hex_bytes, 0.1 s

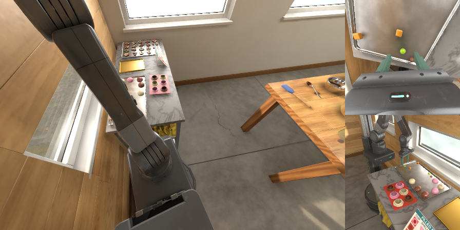R -267 633 448, 0 100 0, 86 0 51, 63. Base. Camera 692, 0 83 57, 100 0 0

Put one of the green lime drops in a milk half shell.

8047FB7FD8008008006E8800800800
